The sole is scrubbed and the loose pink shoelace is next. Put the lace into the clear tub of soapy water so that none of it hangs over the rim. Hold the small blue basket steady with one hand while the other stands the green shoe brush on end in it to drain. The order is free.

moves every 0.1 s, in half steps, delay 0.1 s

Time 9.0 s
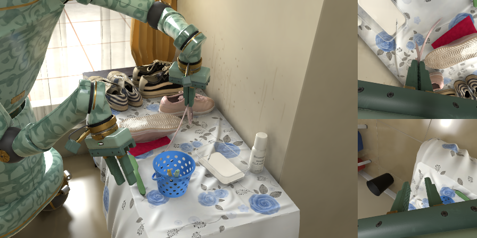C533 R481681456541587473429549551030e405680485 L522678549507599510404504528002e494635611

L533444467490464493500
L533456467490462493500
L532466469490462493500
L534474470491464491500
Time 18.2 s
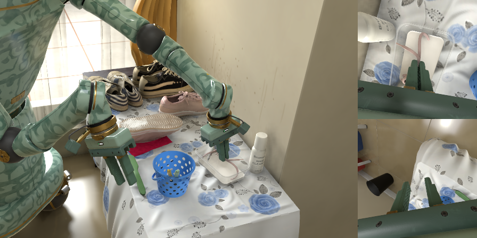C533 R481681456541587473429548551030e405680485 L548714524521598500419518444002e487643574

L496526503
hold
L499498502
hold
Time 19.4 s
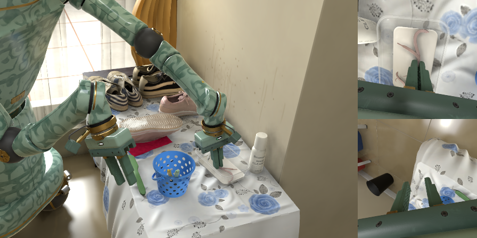C533 R481681456541587473429548551030e405680485 L545719524520598498412517455002e486647576

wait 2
R499508522498490504500 L500498500499500497516
R499516544496478509500 L500492500
R499522559495470511500 L495466502500500500500e512490521
R501526564494468513500 L488436501499500502500e521482536
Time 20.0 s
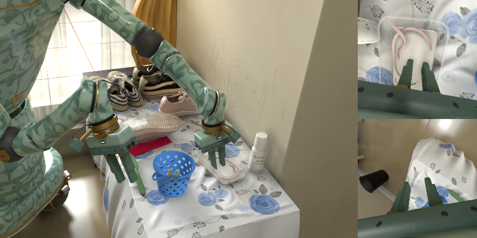C533 R482684464539589477420546539030e404681487 L545716524521598497413518455018e487646578

R499528568496466514500 L477414493494506504500e521480545
R498528570496464514500 L464408483489512508500e520480542
R498526570496464514500 L456416471484518515500
R498528570496466514500 L453432463481524518500
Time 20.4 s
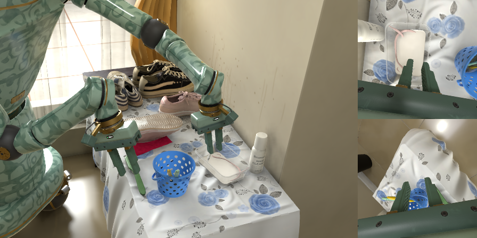C533 R482690478535592483409538516030e402681489 L538699520515598489409510461018e491642587

R499528568496466514500e501500507 L452448460478526518500
R498528570494464513500e504498506 L451456459477526520500
R499528568494464513500 L453468458477524520500
R499530568496466514500 L458482458479524517500
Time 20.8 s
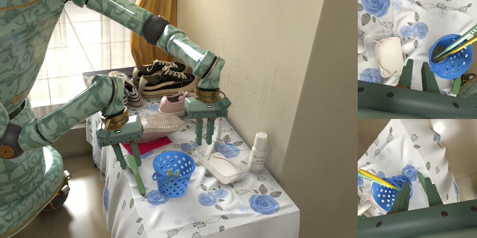C533 R482697493530595487405529490030e403681491 L528690511498596472403492478018e491642588

R501538560496468514500 L468508465484520515500
R503546550496468514500 L480524473489514510500
R506550529498474510500 L489520486
R507546512499484506500 L495506496
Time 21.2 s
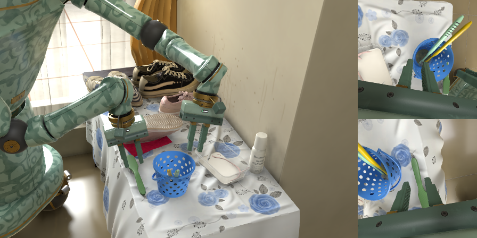C533 R483706503523597489407519468030e404680496 L523693505488593465402483490018e490644584

R505528504499492502500 L500498500500500500500
L500498500
hold
hold
hold
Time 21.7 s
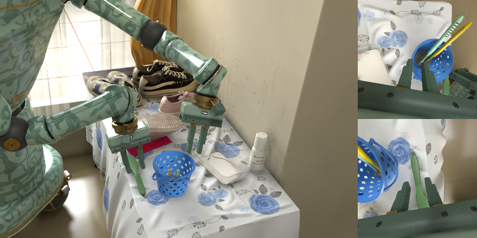C533 R483710503523597490408518465030e403681497 L523693505487593465402483490018e490644584

hold
hold
R501498498
Re502500490
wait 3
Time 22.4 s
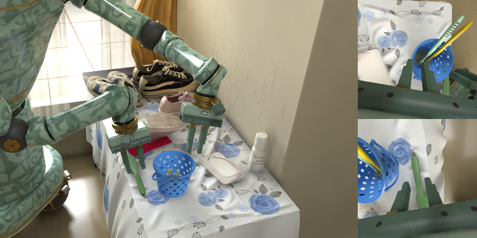C533 R484710503523597490408518465030e404680496 L523693505487593465402483490018e490644584

R505524494 L501518498500500500512
R511546490500502500500 L503536495
R514554489 L502544492
R512544493 L502538492
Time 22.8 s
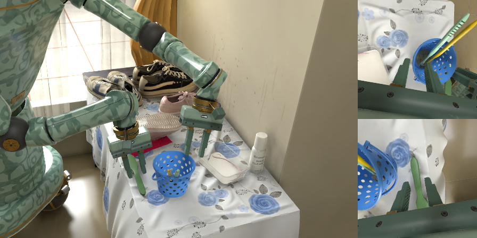C533 R485716502522597490408517466030e403680498 L524698504487593465402483490030e488646582

R508536493e501500489 L498534490
R504530495e502502477 L495528491
R502518496e501502483 L496516494
Re498502495
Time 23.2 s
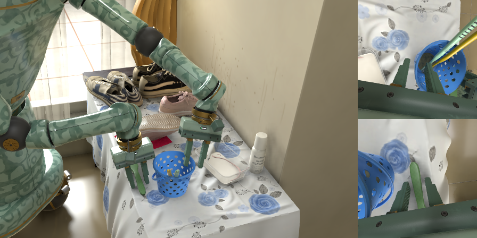C533 R487721501522597490408518466031e404680496 L523704503487593465402483490030e486648579

hold
hold
hold
hold
L503500499
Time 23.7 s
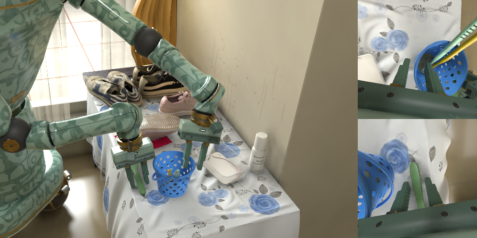C533 R487721501522597490408517466031e404680495 L523705503488593465402483490030e486648579

L505502498
hold
hold
hold
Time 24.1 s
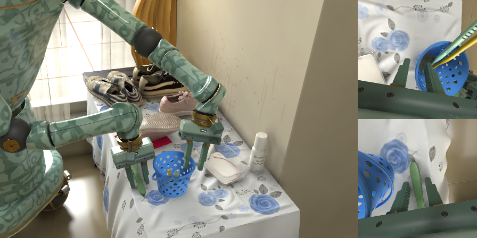C533 R487721501521597490408517466031e404680495 L524705502488593465402483490030e486647578

R502510496499502497493 L500500500500500500493
R502502496
R505500498500500496493 L500500500500500500493
L500498500500500500493
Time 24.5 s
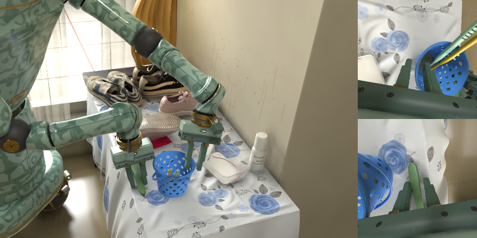C533 R487721501521597489407517467020e404680495 L524705502488593465402483490020e486648578

R503500499499500497493 L500498500500500500493
R503496499 L500500500500500500494
R500468500499498497500 L500500500500500500496
R499434497498496495500 L497498501500500500497
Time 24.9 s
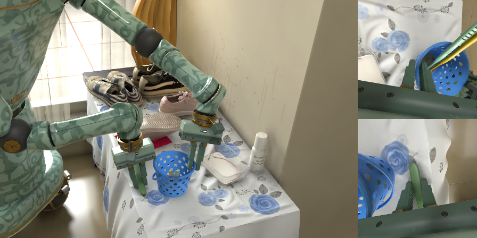C533 R487719500522597489408517466017e404680495 L524705502488593465402483490007e486647578

R503414488493492488493e506500468 L497498501500500500497
R507410477485488480504e502502459
R507422470482484476500e491504463
R510438469481482474500e482506472 L500498500
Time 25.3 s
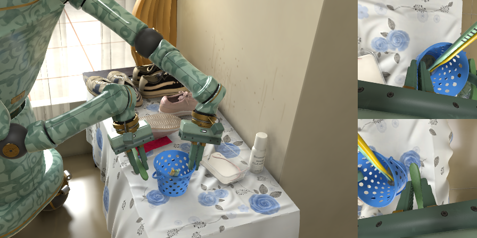C533 R488702496536592483414526457017e404681488 L524705502488593465402483490004e486648578

R511452467478482472500e474510475
R511458467479482470500
R510460469480482471500
R510460469480482471500
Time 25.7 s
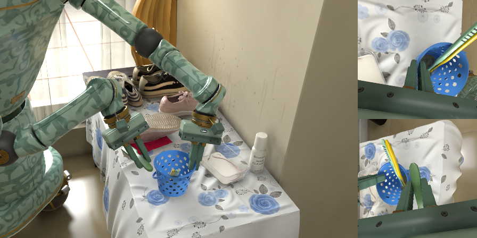C533 R491692490556579476427535442017e398683483 L524705502488593465402483490004e486647578

R509460471480482473500
R510460474480482473500
R510462478479482470500e467504467
R510464483479482470500e466504464
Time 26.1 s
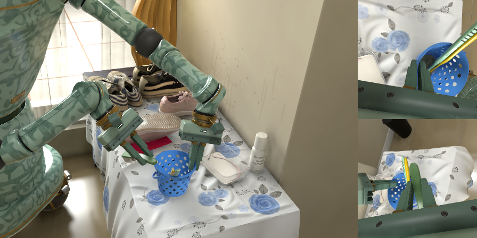C533 R493684484574562474443537427017e391684477 L524705502488593465402483490004e486647578

R510466489480482471500
R511470492480482471500
R511470496480482471500
R511472501480482471500
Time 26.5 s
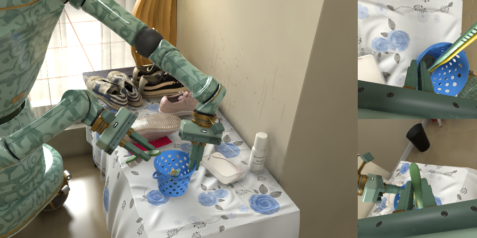C533 R495678482588542477461536415017e385684471 L524705502488593465402483490004e486648578

R510474507480482473500
R512476512480482473500
R512478517480482471500
R512480521480482471500
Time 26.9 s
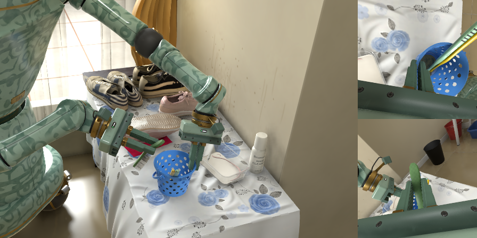C533 R498673484597520484479529407017e380684467 L524705502488593465402483490004e486648578

R511482525479482470500
R512484530479482470500
R512486536480482471500
R512488541480482471500
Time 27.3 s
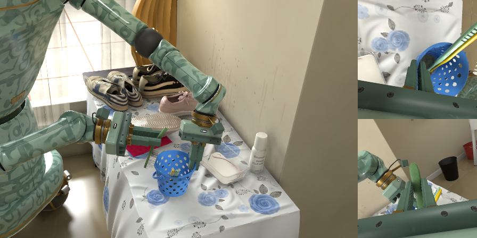C533 R501670490600498495496516401017e378685470 L524705502488593465402483490004e486648578

R510488544480482471500
R509490546480482473500
R507494541482484478500
R505498531488488483500
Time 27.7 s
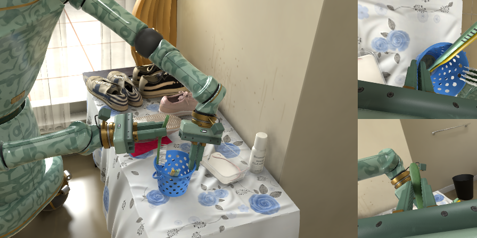C533 R503668499597480509510502401017e377687486 L524705502488593465402483490004e486648578

R503498517493494490500
hold
hold
hold
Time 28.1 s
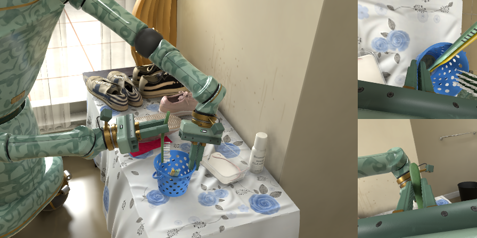C533 R504668501596476513513498401017e378687494 L524705502488593465402483490004e486648578

hold
R497498501
L497496501
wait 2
L497498501
hold
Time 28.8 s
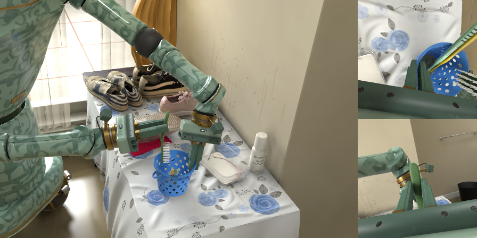C533 R503668501596476513512498401017e378687494 L524705503488593465402483490004e486648579

hold
hold
Re501500489
hold
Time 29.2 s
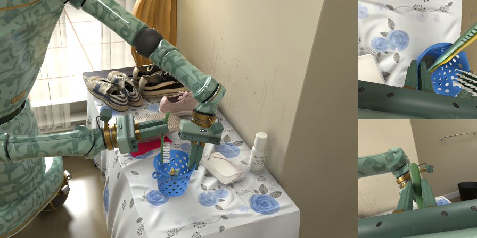C533 R503668501596476512512499401017e378687493 L524705503488593465402483490004e486648579

Re502500481
R496514505
R489542506
R489562506
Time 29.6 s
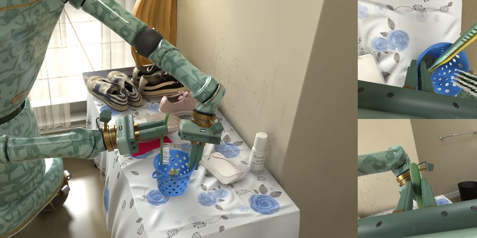C533 R502672502596476513513498401017e377687495 L524705503488593465402483490004e486648579

R494570504e501494549
R500568500e512496526
R504564500e516498508
R506552501e518498500
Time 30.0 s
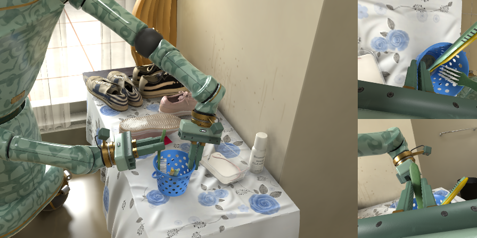C533 R502687502596476513513498401017e378686502 L524705503488593465402483490004e486648579

R504542500e516498499
R503526499
hold
hold
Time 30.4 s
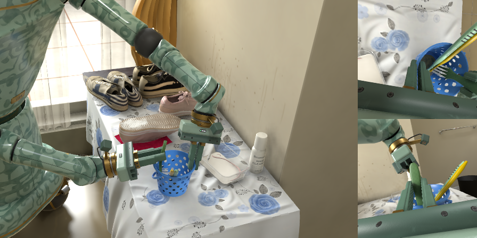C533 R503692502596475513513499401017e381686502 L524705503488593465402483490004e486648579

R498504499499500502520
hold
hold
hold
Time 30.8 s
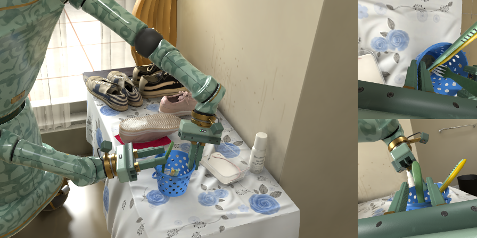C533 R503693502596476513513499401037e381686502 L524705503488593465402483490004e486648579

hold
R483500499
R456504495
R433506493
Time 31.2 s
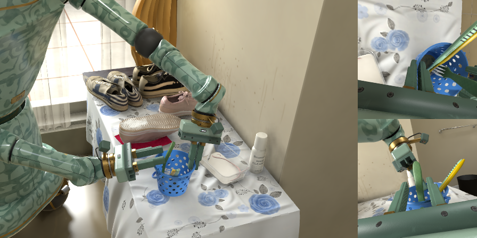C533 R499694501596476513513498401037e377686502 L524705503488593465402483490004e486648579

R420500491
R414490491e418494510
R406478489e411488511
R414474491
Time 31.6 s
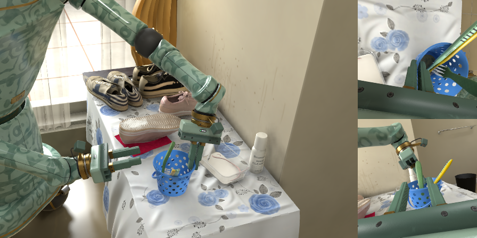C533 R481692499596477513513498401037e359685503 L524705503488593465402483490004e486648579

R433478493
R458486496
hold
hold
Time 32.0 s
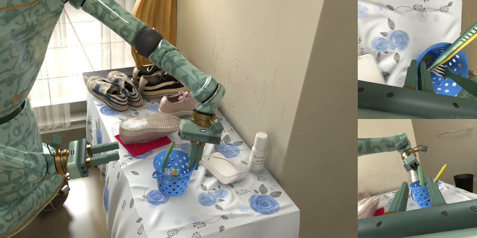C533 R471689498596477513513498401037e349682503 L524705503488593465402483490004e486648579

R500498500
L500498500500500500520
hold
hold
